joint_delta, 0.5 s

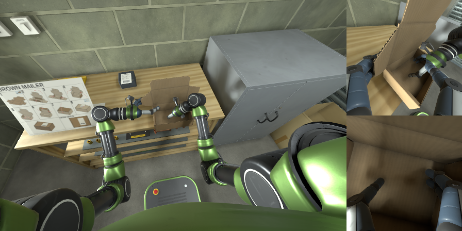R joints -3 7 115 45 -105 83, 543 -105 21, 41 11 -90, 33 -94 4, 88, tips 0 -52 145, 12 52 147, -12 54 145. L joints 5 6 118 86 -101 54, 536 41 167, 57 -74 -35, -74 -65 18, 92, tips 0 54 145, 12 -53 147, -12 -58 146. Torso joints 521. Base. Head -10 57. Camera 100 -10 694, 54 -9 -84, -17 -99 0

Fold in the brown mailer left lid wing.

R501496487501510495499t500500500i500500500m500498501 L342446573342713567485t500500500i500501499m500509501 B500500500
